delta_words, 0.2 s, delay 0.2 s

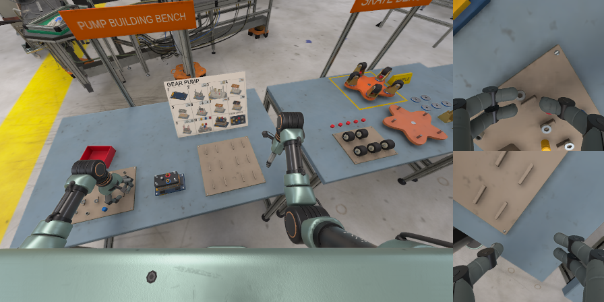R 213 655 399, 0 100 0, 58 0 81, 69, tips 0 -44 146, 12 43 147, -12 43 146. L -466 749 267, 0 100 0, -42 0 -91, 26, tips 0 22 129, 12 -21 131, -12 -21 131. Base. Head 0 56. Camera 777, 0 83 55, 100 0 0

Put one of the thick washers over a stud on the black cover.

R right 0t500500500i500500500m500500500 L down 8 away 9 ccw 18 open 1t500500501i500500499m500500499 B500500500 E501500
